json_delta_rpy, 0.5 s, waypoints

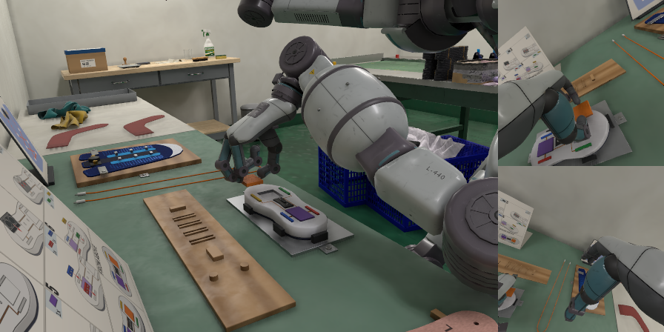R 654 -171 439, 0 1 -100, 100 0 0, 119, tips 21 -14 152, 30 130 154, 6 130 155. L 620 24 60, 4 -2 -100, -97 -24 -3, 18, tips 24 -31 134, 25 -83 136, 9 -55 79. Camera 795 776 351, -21 -92 -32, -97 24 -7

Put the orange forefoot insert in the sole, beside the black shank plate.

{"right": {"position": {"x": -0.2, "y": 0.1, "z": 0.1}, "rotation": {"roll": -0.1, "pitch": 0.0, "yaw": 0.0}}, "left": {"position": {"x": -35.0, "y": 21.0, "z": -17.4}, "rotation": {"roll": 0.0, "pitch": 0.5, "yaw": -0.5}, "grip": 0.02, "thumb": {"thumb_x": 0.7, "thumb_y": -6.5, "thumb_z": -2.5}, "index": {"index_x": 1.0, "index_y": 7.8, "index_z": -3.1}, "middle": {"middle_x": 0.0, "middle_y": -0.1, "middle_z": -0.4}}}
